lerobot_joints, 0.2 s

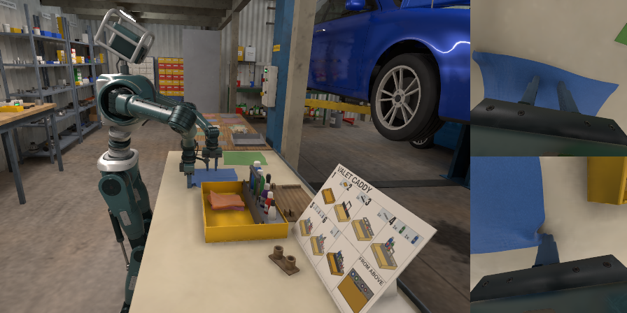R joints 85 40 -127 121 63 -59 89, 317 -166 14, 0 0 -100, 0 -100 0, 0. L joints 67 20 -94 85 -111 77 -22, 445 54 14, -1 0 -100, 100 0 -1, 36. Torso joints 492. Base. Camera 306 -1448 588, 17 93 -31, 99 -16 4
{"right_j1.pos": 85.1, "right_j2.pos": 40.5, "right_j3.pos": -126.6, "right_j4.pos": 120.6, "right_j5.pos": 63.4, "right_j6.pos": -59.0, "right_j7.pos": 88.7, "right_grip.pos": 0, "left_j1.pos": 66.6, "left_j2.pos": 20.3, "left_j3.pos": -93.9, "left_j4.pos": 85.3, "left_j5.pos": -110.8, "left_j6.pos": 76.8, "left_j7.pos": -21.7, "left_grip.pos": 33, "t1.pos": 491.9, "forward.pos": 0.0, "left.pos": 0.0, "turn_left.pos": 0.0}

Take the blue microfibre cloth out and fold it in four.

{"right_j1.pos": 84.5, "right_j2.pos": 41.4, "right_j3.pos": -127.2, "right_j4.pos": 122.2, "right_j5.pos": 61.6, "right_j6.pos": -59.3, "right_j7.pos": 89.9, "right_grip.pos": 0, "left_j1.pos": 66.5, "left_j2.pos": 20.2, "left_j3.pos": -93.9, "left_j4.pos": 85.0, "left_j5.pos": -110.6, "left_j6.pos": 76.7, "left_j7.pos": -22.0, "left_grip.pos": 33, "t1.pos": 491.6, "forward.pos": 0.0, "left.pos": 0.2, "turn_left.pos": 0.0}
